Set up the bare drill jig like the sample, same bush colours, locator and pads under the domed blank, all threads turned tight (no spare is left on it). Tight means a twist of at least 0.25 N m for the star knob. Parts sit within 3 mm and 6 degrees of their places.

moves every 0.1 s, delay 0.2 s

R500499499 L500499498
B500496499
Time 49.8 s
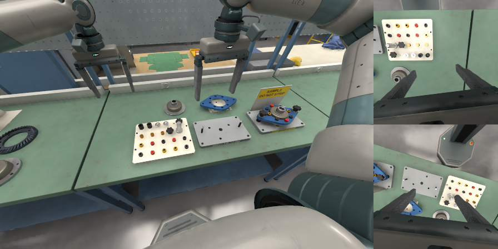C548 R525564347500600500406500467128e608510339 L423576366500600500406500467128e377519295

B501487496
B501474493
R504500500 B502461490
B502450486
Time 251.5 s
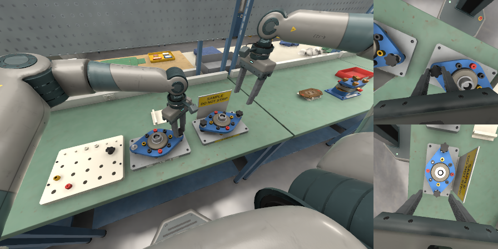C548 R563585371500600500467500595085e632520321 L490616344500600500431500428037e411535316

L499499499501565500500e501505501
L499499499500566500500
L499499499500566500500
L499499499500566500500
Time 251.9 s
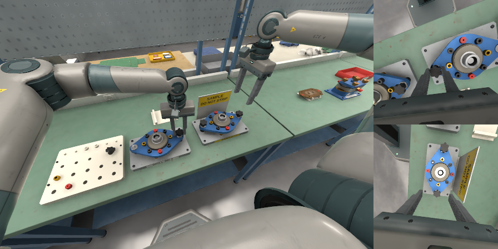C548 R563585371500600500467500595085e632520321 L490617344500600500400500504037e410538317

L499499499500566500500e501507501
L499499499501566500500
L499499499501564500500
L499499499501553500500e502503501
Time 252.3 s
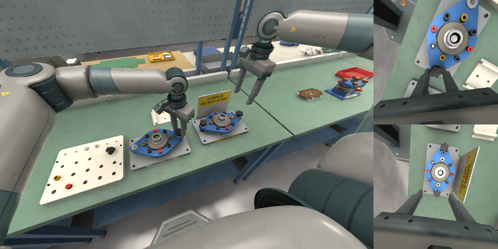C548 R563585371500600500467500595085e632520321 L490617344500600500424500565037e410540317

L499499499501542500500
L499499499501533500500
L499499499501530500500
L499499499501529500500
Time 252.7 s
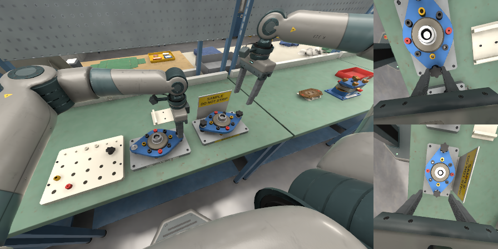C548 R563585371500600500467500595085e632520321 L490617344500600500479500598037e410541317

L499499499501528500500
L499499499501528500500
L499499499501528500500
L499499499501529500500
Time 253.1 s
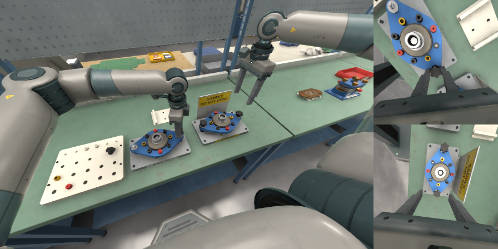C548 R563585371500600500467500595085e632520321 L490617344500600500517500599037e410542317

L499499499501529500500e500501500
L499499499501529500500
L499499499501528500500
L499499499501528499500
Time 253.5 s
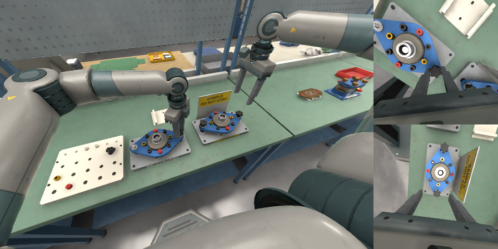C548 R563585371500600500467500595085e632520321 L490617344500600500545500589037e410543317

L499499499501528499500
L499499499501529499500
L499499499501529499500e500500500
L499499499501529499500
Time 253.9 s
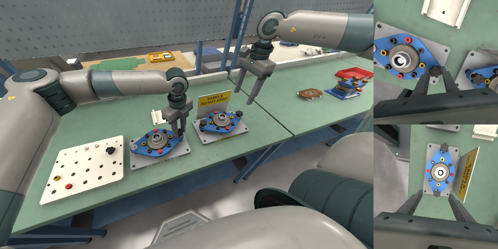C548 R563585371500600500467500595085e632520321 L490617344500600500571500570037e410543317

L499499499501528499500
L499499499501528499500
L499499499501528499500
L499499499501529499500
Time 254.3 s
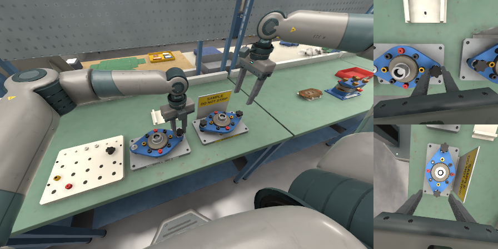C548 R563585371500600500467500595085e632520321 L490617344500600500592500540037e410543317

L499499499501528499500
L499499499500524499500
L499499499500518499500
L499499499500497500500
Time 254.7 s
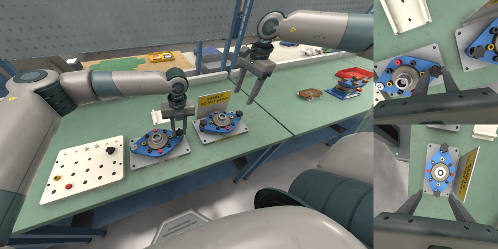C548 R563585371500600500467500595085e632520321 L490617344499600500600500510037e409544317

hold
hold
hold
hold
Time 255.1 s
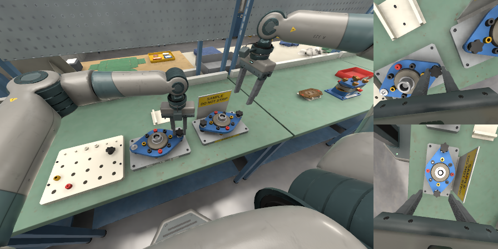C548 R563585371500600500467500595085e632520321 L490617344500600500600500507037e410544317

L499499499500502500500
L499499499500507500500
L499499499500508500500
hold
hold
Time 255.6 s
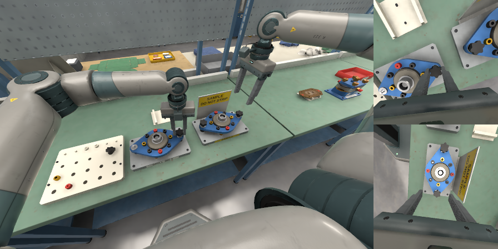C548 R563585371500600500467500595085e632520322 L490617344500600500600500505037e410545317

hold
L499499499500500500500
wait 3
L499499499500500500514
hold
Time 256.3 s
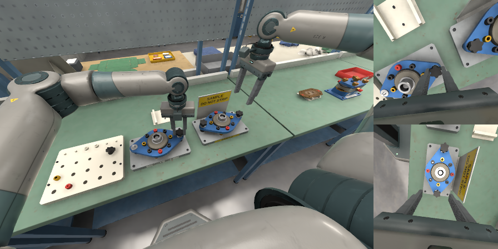C548 R563585371500600500467500595085e632520322 L490617344500600500600500502037e410545317

hold
hold
hold
hold
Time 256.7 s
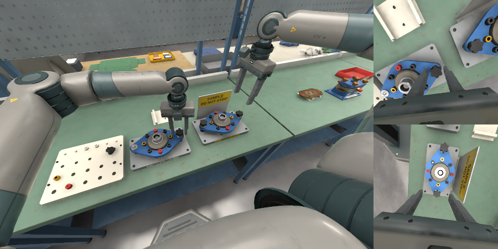C548 R564585371500600500467500595085e632520321 L490617344500600500600500502051e410545317

L500498498
L499489498501502500500
L498478498
L490473498503493500500
L479476498504481500500
L466486497507467501500
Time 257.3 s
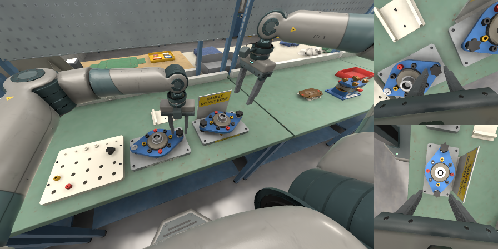C548 R564585371500600500467500595085e632520321 L490613344500600501600500501051e409543317

L457493496508458502500
L451498495509452504500e469488486
L449498494509450505500e472486486
L447498494508450507500e479485488
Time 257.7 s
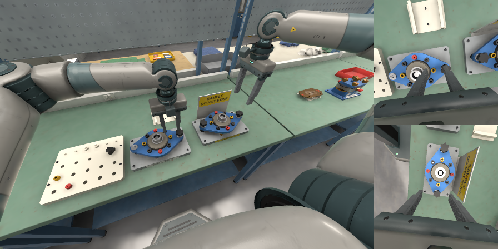C548 R563585371500600500467500595085e633520321 L479608343497600508593500537051e401538314

L447499493506450508500e484488490
L446502492504450509500
L446505491502449510500
L447508490501449511500
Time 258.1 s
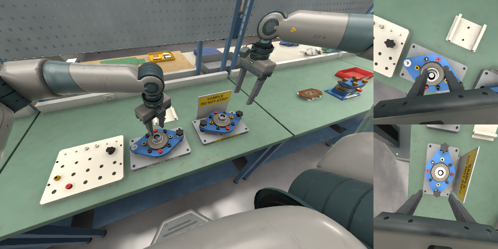C548 R564585371500600500467500595085e633520321 L462608342484598511557500582051e393533309

L447509489501449511500
L448509488501450511500
L448508487500450511500e488495492
L449506487499450511500e491487492
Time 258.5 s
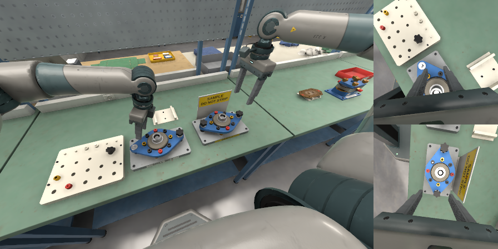C548 R564585371500600500467500595085e633520321 L442611338468595496494502600051e387533306

L451503487497450510500e489489491
L453501487495450509500e485498490
L453499486493450508500e483501489
L456502487492452507500e486498490
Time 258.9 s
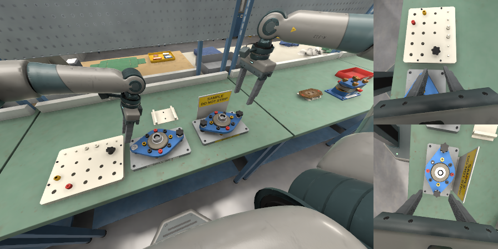C548 R564585371500600500467500595085e633520321 L428613334465591477446501584051e384530304

L461506488493454506500e486501490
L473516492495467505500
L483525495497481503500
L492524497
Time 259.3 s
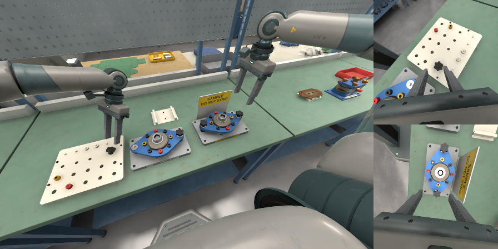C548 R564585371500600500467500595085e633520321 L414614331478585453410501543051e379530299

hold
hold
hold
hold
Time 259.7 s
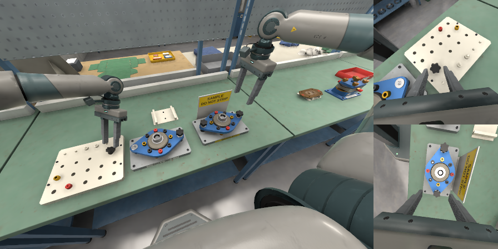C548 R564585371500600500467500595085e633520321 L411621330482584448406500533051e377535299

hold
L499503496501501500500
L499507493502501499500
L497513489
L496516488
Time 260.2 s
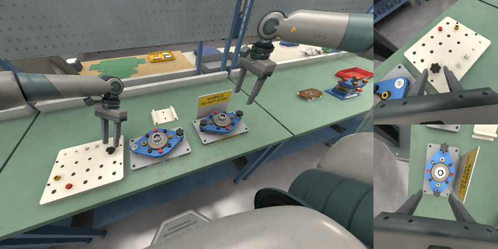C548 R564585371500600500467500595085e633520321 L411621330482584449406500533051e376535299

L496514490
L498510493
hold
hold
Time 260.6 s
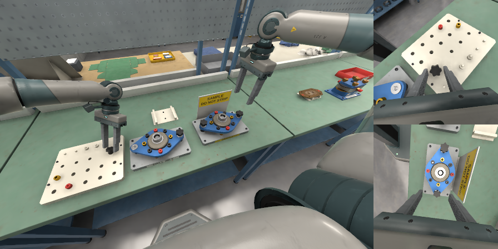C548 R564584371500600500467500595085e633520321 L410626327482585450406500534051e374537297

hold
L499499498500500500460
L499499498500500500460
L499499499500500500460
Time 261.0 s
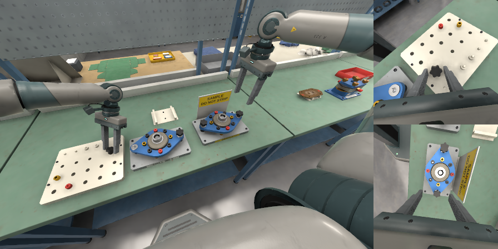C548 R564585371500600500467500595085e633520321 L410627326482585450406500534051e373538297

L500499499500500500490
L500498499500500500490
L501489499500500500490
L503480499501499500500e503488501
L506477500502495501500e501484498
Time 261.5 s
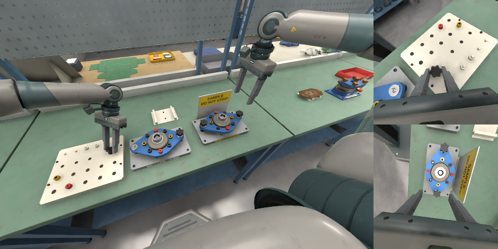C548 R564585371500600500467500595085e633520321 L410627326482585450406500534039e373538297

L509480499504489501500
L512486499506484501500
L513489499508480501500
L515490499509478501500
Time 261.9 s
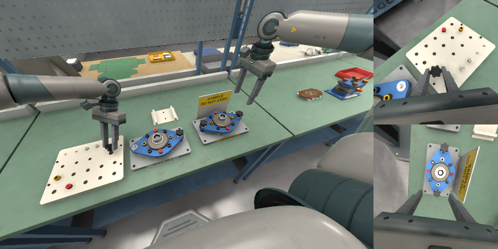C548 R564585371500600500467500595085e633520321 L412621326484586451404498527039e373533296

L516490499509477501500
L517491498509477501500
L517492498509477501500e492488489
L517492499509477501500
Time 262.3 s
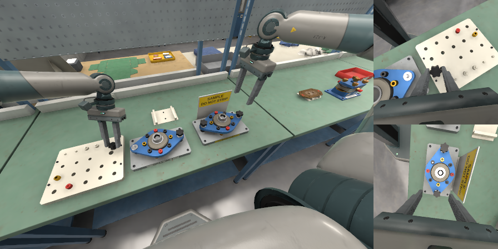C548 R564585371500600500467500595085e633520321 L417618326494591458400495502039e370530292

L517491499509477501500
L517491499509477501500
L516491500509477501500
L516492500509477501500
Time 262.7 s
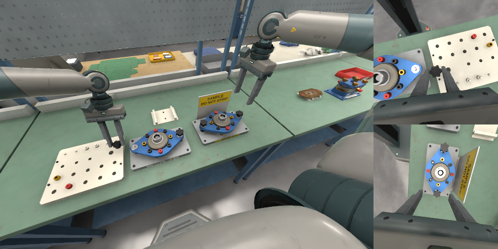C548 R564585371500600500467500595085e633520321 L424615326504595469404494472039e366525287

L516491500509477501500
L516492500509478501500
L516492500508478501500e499483492
L515492499508478502500e503482495
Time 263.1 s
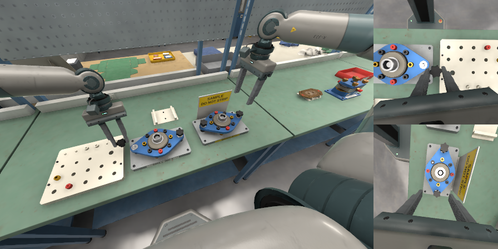C548 R564585372500600500467500595085e633520321 L429613327508597479413497450039e365522284

L514493499507477504500
L514493499506477506500
L513495499506477506500
L512496499505477506500
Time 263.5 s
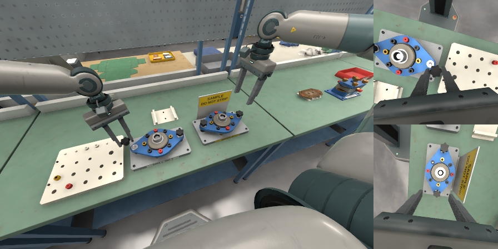C548 R564585372500600500467500595085e633520322 L434610327508599492432500427039e366514282

L512498498505478506500
L510502498504482505500
L508506498503487504500
L504507498502492502500
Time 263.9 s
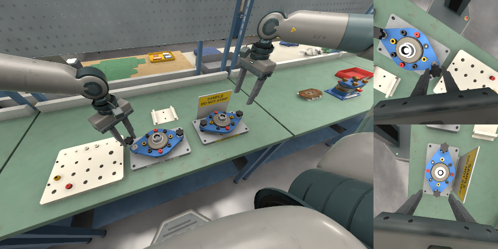C548 R564585372500600500467500595085e633520322 L438610327502600499452500412039e371509285

hold
L500501499
hold
hold
